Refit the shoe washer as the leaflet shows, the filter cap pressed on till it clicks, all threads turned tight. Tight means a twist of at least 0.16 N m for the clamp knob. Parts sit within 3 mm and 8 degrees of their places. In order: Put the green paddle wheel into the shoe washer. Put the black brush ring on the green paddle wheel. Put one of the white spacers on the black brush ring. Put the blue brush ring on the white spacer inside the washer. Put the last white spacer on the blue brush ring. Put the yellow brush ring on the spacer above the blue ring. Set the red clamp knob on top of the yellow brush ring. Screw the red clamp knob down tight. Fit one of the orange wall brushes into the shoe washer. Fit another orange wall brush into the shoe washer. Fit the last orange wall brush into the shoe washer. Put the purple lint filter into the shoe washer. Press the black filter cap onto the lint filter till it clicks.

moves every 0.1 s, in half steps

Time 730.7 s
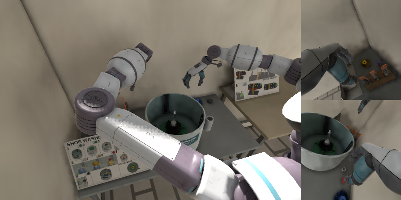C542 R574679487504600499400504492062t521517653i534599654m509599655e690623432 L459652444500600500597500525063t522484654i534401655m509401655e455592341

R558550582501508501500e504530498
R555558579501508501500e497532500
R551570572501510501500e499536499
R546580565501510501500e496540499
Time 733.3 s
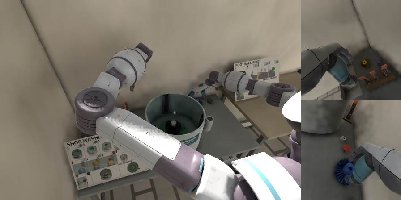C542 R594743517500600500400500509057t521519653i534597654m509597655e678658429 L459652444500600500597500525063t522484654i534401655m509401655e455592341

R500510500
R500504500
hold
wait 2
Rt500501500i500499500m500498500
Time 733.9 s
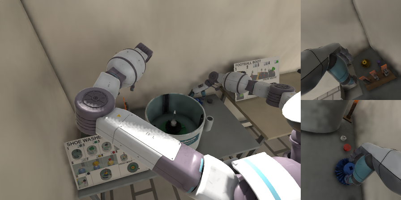C542 R594743517500600500400500509057t521519653i534597654m509597655e678658429 L459652444500600500597500525063t522484654i534401655m509401655e455592341

Rt500505500i500495500m500495500
Rm500495500
Rt500504500i500496500m500495500
Rt500503500i500496500m500495500
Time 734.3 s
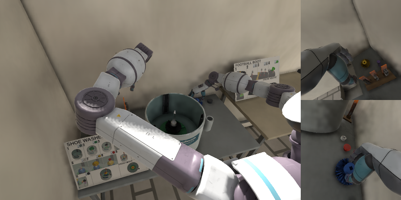C542 R594743517500600500400500509047t521524653i534592654m509591655e678658429 L459652444500600500597500525063t522484654i534401655m509401655e455592341

Rt500503500i500496500m500495500
Rt500504500i500496500m500495500
Rt500499500i500496500m501500500
Ri500496500
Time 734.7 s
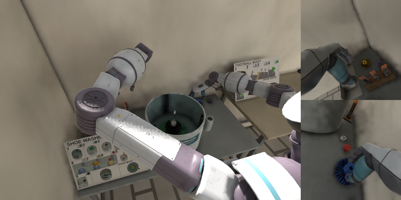C542 R594743517500600500400500509043t521524653i534588654m509588655e678658429 L459652444500600500597500525063t522484654i534401655m509401655e455592341

Rt500504499i500499500m500497499
Rt501513498i499497499m499494498
Rt501519497i499495499m499491498
R500494500t501519497i499493499e503488503
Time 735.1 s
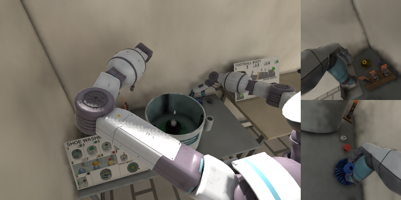C542 R594743517500600500400500509041t522526653i533588654m509587655e678658429 L459652444500600500597500525063t522484654i534401655m509401655e455592341

R499460499500502500500i499492499m500491498
R499420499500504500500i499491498m500490497
R496390496500508500500e543438507
R494384489500510500500e543432507
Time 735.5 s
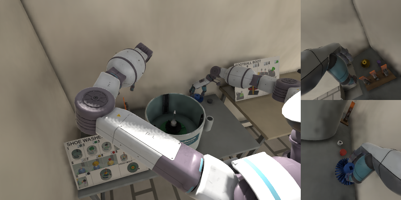C542 R593730516500600500401500512040t522527653i533587655m509587655e684650430 L459652444500600500597500525063t522484654i534401655m509401655e455592341

R488382483500510500500e543430504
R485384481500510500500e537434502
R479388472500508500500e533436500
R475388465499508501500e528434499
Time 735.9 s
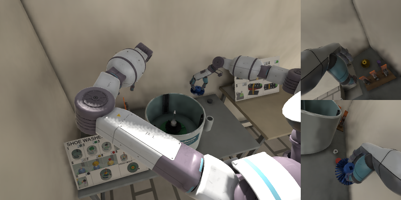C542 R590704511500600501402500519040t522527653i533587654m509587655e692636430 L459652444500600500597500525063t522484654i534401655m509401655e455592341

R470396456497510500500
R464398447500510500500
R457408438500510500500
R452418431499508501500e511442497
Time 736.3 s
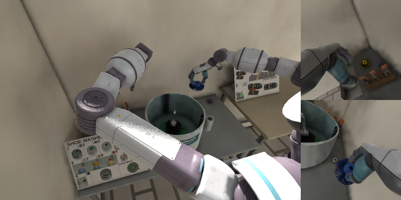C542 R582684500500600501404500527040t522527653i533587654m509587655e697624429 L459652444500600500597500525063t522484654i534401655m509401655e455592341

R446428423497508500500
R442436418500510500500
R439448413500510500500
R439456410499508501500e486456500
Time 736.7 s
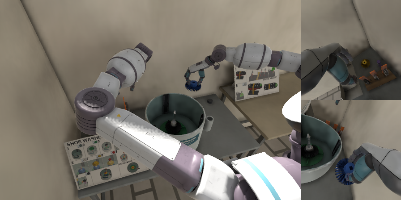C542 R572673485501600501405500533040t522527653i533587654m509587655e697613429 L459652444500600500597500525063t522484654i534401655m509401655e455592341

R436464407499508501500e480452501
R433470405499508501500
R433480402500510500500
R434486403500510500500e459466506
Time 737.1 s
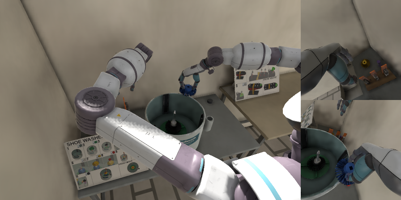C542 R557667463500600500408500539040t522527653i533587654m509587655e692605429 L459652444500600500597500525063t522484654i534401655m509401655e455592341

R432490403500508500500e454464506
R433494402499508501500e446470507
R433500402499510501500e441478508
R434508403499510501500e435482508
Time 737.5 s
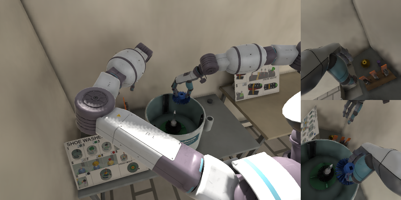C542 R543666443500600500411500546040t522527653i533587654m509587655e682598431 L459652444500600500597500525063t522484654i534401655m509401655e455592341

R440522414500508500500
R452530431500506500500
R473542458
R490536485
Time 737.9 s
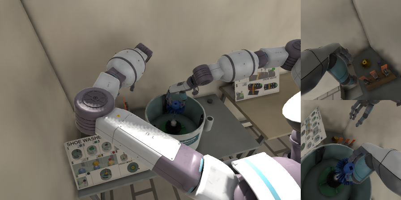C542 R534673431501600500413501549040t522527653i533587654m509587655e670599432 L459652444500600500597500525063t522484654i534401655m509401655e455592341

R500524500
hold
hold
R499498499500502500500
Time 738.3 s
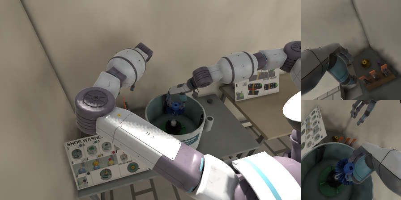C542 R535675431500600500413500549040t522527653i533587654m509587655e670601433 L459652444500600500597500525063t522484654i534401655m509401655e455592341

Re496492499
Rt500517496i499492498
hold
hold
hold
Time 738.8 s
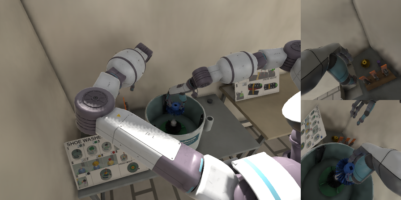C542 R534675431500600500413500550040t521527653i533587654m509587655e670600433 L459652444500600500597500525063t522484654i534401655m509401655e455592341

R499504501
R499508501
R499510501
R499510501
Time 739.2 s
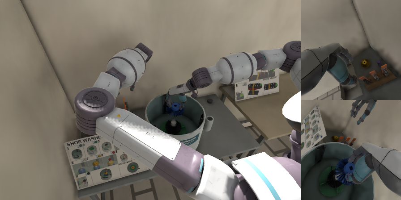C542 R534676431500600500413501550040t521526653i533587654m509587655e669601433 L459652444500600500597500525063t522484654i534401655m509401655e455592341

R500512500
R501512499
R500512500
R500510500503500500500
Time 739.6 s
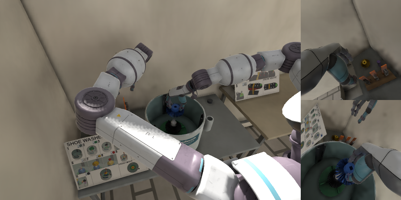C542 R534679431500600500413501550040t521526653i533587654m509587655e669602433 L459652444500600500597500525063t522484654i534401655m509401655e455592341

R500512500
R500512500
R500512500
R500512500
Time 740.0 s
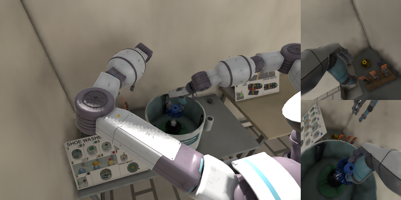C542 R534681432500600501413500550040t521526653i533587654m509587655e669604433 L459652444500600500597500525063t522484654i534401655m509401655e455592341

R500512500
R500512500
hold
hold
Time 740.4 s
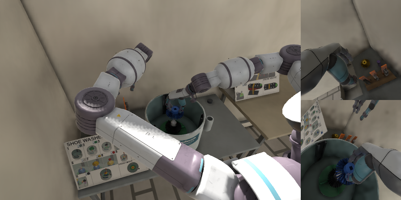C542 R534683431500600501413500550040t521526653i533587654m509587655e669606434 L459652444500600500597500525063t522484654i534401655m509401655e455592341

R500500500
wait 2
R500522500e499506501
R500554500e496526504
R500578500499498499500e492544506
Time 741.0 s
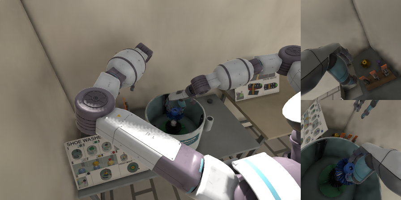C542 R534688431500600501413500550040t521526653i533587654m509587655e668608434 L459652444500600500597500525063t522484654i534401655m509401655e455592341

R500584500e492552506
R500572500e493546504
R500558497e494538503
R499532499e499520501
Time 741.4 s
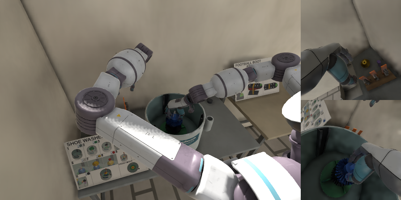C542 R534703431501600500413501549040t521526653i533587654m509587655e666617435 L459652444500600500597500525063t522484654i534401655m509401655e455592341

Re497508500
hold
hold
R501500501t500516497i499493499m500491497
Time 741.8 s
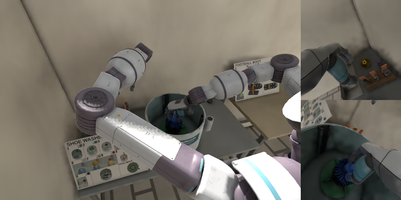C542 R534705431501600500413501549040t521526653i533587654m509587655e666618435 L459652444500600500597500525063t522484654i534401655m509401655e455592341

R501500501499500501500t500507499i500497500m500496499
R500498500t500499500i500501500m499500500
R500488500m500501500
R500458500
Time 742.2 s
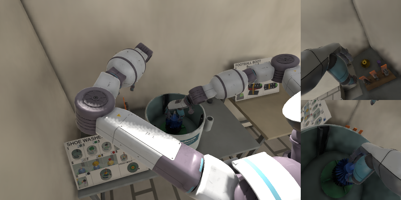C542 R534703431500600499413501549044t521524653i534588654m509588655e667618435 L459652444500600500597500525063t522484654i534401655m509401655e455592341

R500432500t500500499i500501500m500501500e508452497
R499444499t500499500i500502500m500502500
R500476497t500495500i500506500m500507500
Rt500493500i500508500m500509499
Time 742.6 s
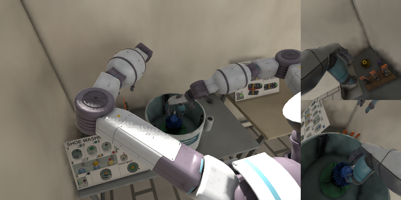C542 R534694431500600500413500549051t521522653i534593655m509593655e667612435 L459652444500600500597500525063t522484654i534401655m509401655e455592341

Rt500495500
Rm500503500
hold
R500474500t501505500i500496500m500497500
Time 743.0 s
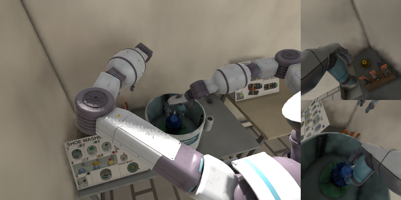C542 R534695431500600499413501549059t521518653i534597654m509598655e668612435 L459652444500600500597500525063t522484654i534401655m509401655e455592341

R500430500t501502500i500499500m500499500e505458494
R502398513500498500500t501506500i500498500m500498500e512436490
R507400534500494500500t500501500i500499500
R512428566500488500500i500499500
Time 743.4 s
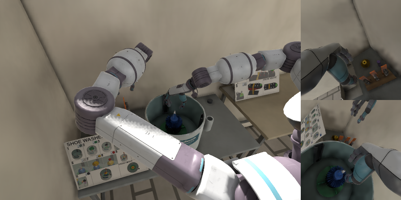C542 R535676435500600500411500546052t522522653i534594655m509596655e670602433 L459652444500600500597500525063t522484654i534401655m509401655e455591341

R519464594499486499500t500507499i500496499m500496499
R521488615499484499500t499500500i500499500m500499500e521516501
R522498620500484500500t500502500i500499500m500498500e517524502
R522502620500484500500t500497501e510532504
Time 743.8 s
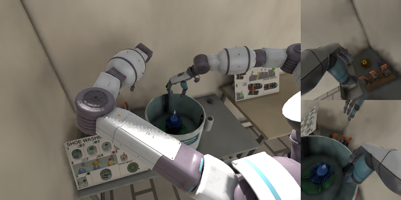C542 R539673458500600499407501536048t521524653i534593654m509593654e675604433 L459652444500600500597500525063t522484654i534401655m509401655e455592341

R522500617500484500500e500538506
R521512612500484500500e495546506
R519530608501484501500e485554508
R517554598501484501500e480560506
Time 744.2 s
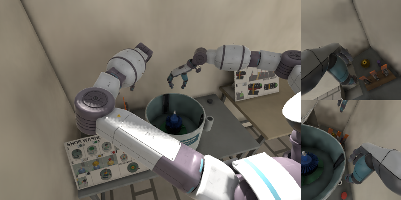C542 R543676481500600499403500525050t521523653i534593654m509593654e673613434 L459652444500600500597500525063t522484654i534401655m509401655e455592341

R515580580500484500500e472570507
R510600559501484499500e472576504
R508610541503484500500e473576502
R507614528503484500500e474576498
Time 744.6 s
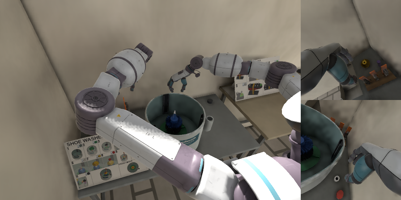C542 R546697493500600499401500513050t521523653i534593654m509593654e667628435 L459652444500600500597500525063t522484654i534401655m509401655e455592341

R502614518501484501500e472574495
R502620510500484500500e469576493
R502622504500484500500e469576490
R499614501500484500500e466570487
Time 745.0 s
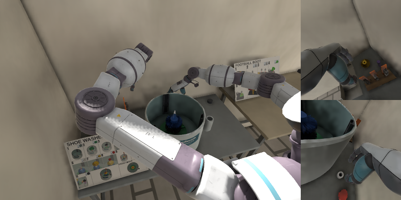C542 R546721495500600499400500501050t521523653i534593654m509593654e661644434 L459652444500600500597500525063t522484654i534401655m509401655e455592341

R500602500501486501500e467562488
R500584500503488500500
R501562499
R499536499
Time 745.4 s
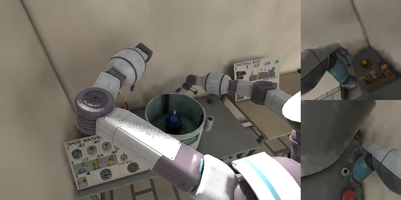C542 R546737495500600500400500495050t521523653i534593654m509593654e655655431 L459652444500600500597500525063t522484654i534401655m509401655e455592341

R501516499500500500500
hold
hold
hold
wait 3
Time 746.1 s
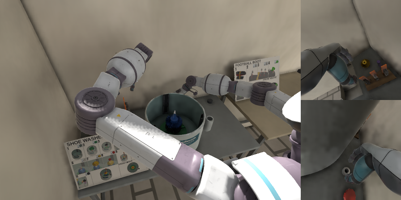C542 R546738495500600499400500495050t521523653i534593654m509593654e655656431 L459652444500600500597500525063t522484654i534401655m509401655e455592341

R497512503t500503500i500498500m500498500
R496526504501500499500t500505499i500499500
R496540502t500502500m500499500
R497542500t500503500i500499500m500499500
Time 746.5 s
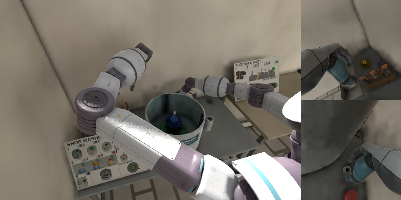C542 R546742495500600500400500495045t522526653i534591654m509591654e652659430 L459652444500600500597500525063t522484654i534401655m509401655e455592341

R500538500t500507499i500497500m500497499
R500526500t500501500i500500501m500499500
R500514500t500497500i500500501
R499510499i500501500
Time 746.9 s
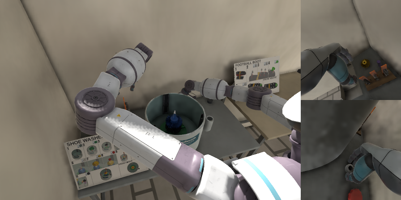C542 R546748495500600500400500495043t522527653i534591655m509590654e650662428 L459652444500600500597500525063t522484654i534401655m509401655e455592341

hold
R500502500
hold
hold
Rt500502500i500498500m500499500
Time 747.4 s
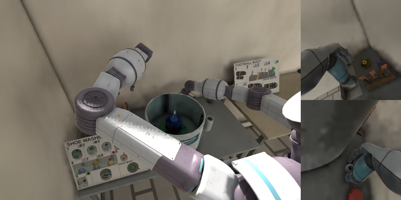C542 R546749495500600500400500495045t521525653i534591655m509590654e650663428 L459652444500600500597500525063t522484654i534401655m509401655e455592341

Rt500505500i500495500m500496500
hold
Rt500504500i500495500m500496500
Rt500504500i500495500m500496500
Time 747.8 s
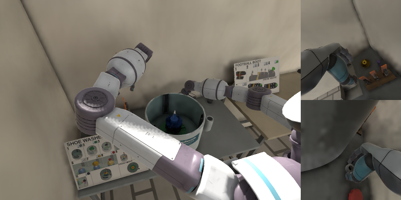C542 R546749495500600500400500495034t522530653i534585655m509585654e650663428 L459652444500600500597500525063t522484654i534401655m509401655e455592341

Ri500495500m500496500
Rt500503500i500495500m500496500
Rt500499500i500499500m500496500
Rm500496500
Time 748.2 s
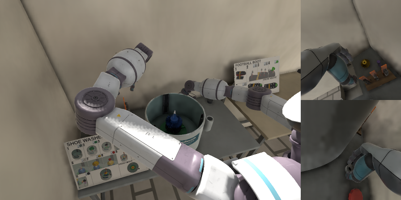C542 R546749495500600500400500495030t522531653i534581655m509581654e650663428 L459652444500600500597500525063t522484654i534401655m509401655e455592341

Rt500503500i500498500m501500500
Rt501511498i499494499m500498499
Rt501512498
R500496500t500509498e502490504
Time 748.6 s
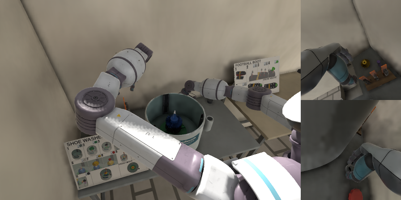C542 R546749495500600500400500495027t522533653i534580655m509581654e650663428 L459652444500600500597500525063t522484654i534401655m509401655e455592341

R500464500t501510498i499494498m500496498e513474509
R500428500500502500500t501511497i499493498m500495498e526456516
R499400501500504500500t501512497e533442517
R503394500500504500500t501514496i499492498m500494498e533440517
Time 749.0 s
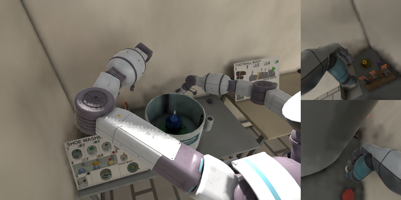C542 R545734495500600500400500497026t521534653i534580655m509580654e654655431 L459652444500600500597500525063t522484654i534401655m509401655e455592341

R500388500499504501500t502516496e532438516
R500388500499506501500i499491498m500493498e527438515
R498390496e524438512
R498390493499504499500i498491497e522436509
